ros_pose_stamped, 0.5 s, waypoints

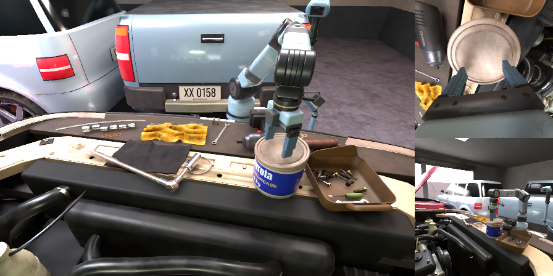R 588 640 158, 0 0 -100, 24 97 0, 80. Camera 1042 972 562, -44 -68 -59, -84 55 -1
pose: {position: {x: 0.5876, y: 0.6396, z: 0.1575}, orientation: {x: -0.121, y: -0.993, z: 0.000, w: 0.002}}
gripper: {position: 0.0796}

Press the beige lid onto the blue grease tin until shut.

pose: {position: {x: 0.5854, y: 0.6395, z: 0.1432}, orientation: {x: -0.177, y: -0.984, z: 0.002, w: 0.002}}
